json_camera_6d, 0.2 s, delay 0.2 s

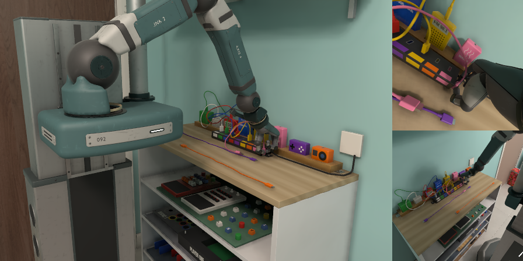R 245 85 1191, -6 95 32, 88 -11 46, 1, tips 16 34 107, 19 56 108, 7 43 68. Base. Camera 376, 1 -97 -24
{"arm": {"position": [0.245, 0.085, 1.191], "rotation": [-0.471, -0.309, 0.826, 0.881, -0.106, 0.462], "gripper": 0.001, "thumb": [0.016, 0.034, 0.107], "index": [0.019, 0.056, 0.108], "middle": [0.007, 0.043, 0.068]}, "base": [0.000, 0.000, 0.000]}

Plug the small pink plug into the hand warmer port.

{"arm": {"position": [0.243, 0.085, 1.194], "rotation": [-0.471, -0.309, 0.826, 0.880, -0.106, 0.462], "gripper": 0.000, "thumb": [0.018, 0.037, 0.106], "index": [0.019, 0.054, 0.106], "middle": [0.007, 0.044, 0.067]}, "base": [0.000, 0.000, 0.000]}
